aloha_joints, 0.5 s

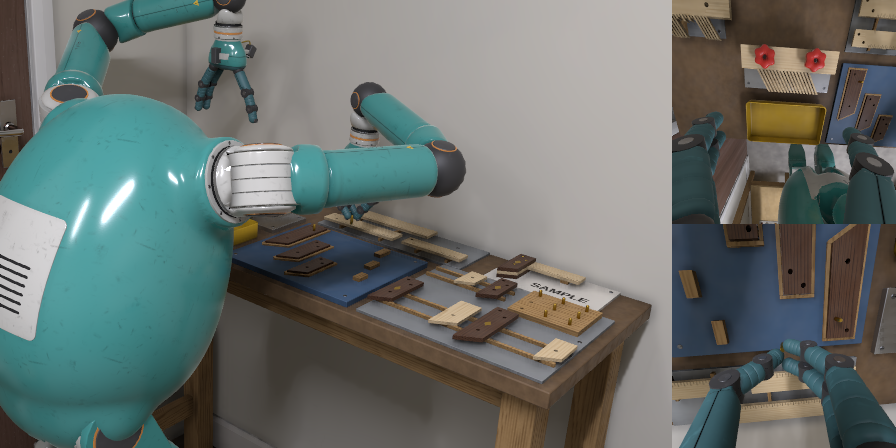R joints 99 50 -58 94 90 -98 -23, 514 -96 64, -3 6 -100, 2 100 6, 0, tips 0 -9 145, 12 7 147, -12 5 146. L joints 123 74 -65 106 -65 106 -25, 439 198 237, 0 0 -100, 0 -100 0, 126, tips 0 75 145, 12 -74 147, -12 -74 147. Torso joints 416. Base. Camera -848 -1065 640, 75 56 -34, 61 -79 5
[2.142, 1.291, -1.142, 1.855, -1.134, 1.853, -0.435, 1.00, 0.000, 0.075, 0.145, 0.012, -0.074, 0.147, -0.012, -0.074, 0.147, 1.724, 0.867, -1.018, 1.648, 1.579, -1.717, -0.399, 0.00, 0.000, -0.009, 0.145, 0.012, 0.007, 0.147, -0.012, 0.005, 0.146, 0.416, 0.000, 0.000, 0.000]

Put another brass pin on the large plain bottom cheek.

[2.137, 1.290, -1.144, 1.856, -1.135, 1.849, -0.436, 1.00, 0.000, 0.075, 0.145, 0.012, -0.074, 0.147, -0.012, -0.074, 0.147, 1.807, 0.615, -1.080, 1.469, 1.531, -1.689, -0.321, 0.00, 0.000, -0.006, 0.144, 0.012, 0.003, 0.145, -0.012, 0.004, 0.146, 0.417, 0.000, 0.000, 0.000]
